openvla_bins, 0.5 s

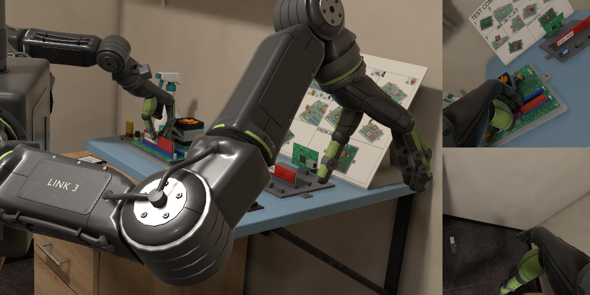R 187 37 834, -8 96 28, 99 4 14, 96, tips 15 -12 123, 21 106 124, 4 106 125, -13 107 122, -28 104 102. L -147 -33 1535, -2 95 30, -79 17 -59, 9, tips 15 -33 124, 25 -57 125, 8 -57 125, -11 -43 56, -22 -42 51. Base. Camera 1253, 7 -96 -28

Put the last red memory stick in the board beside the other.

128 128 128 128 128 128 255 128 128 128 128 128 128 128 128 128 128 128 128 128 128 128 168 118 105 129 128 129 74 128 131 129 127 123 128 126 124 129 129 129 134 128 129 132 128 128 128
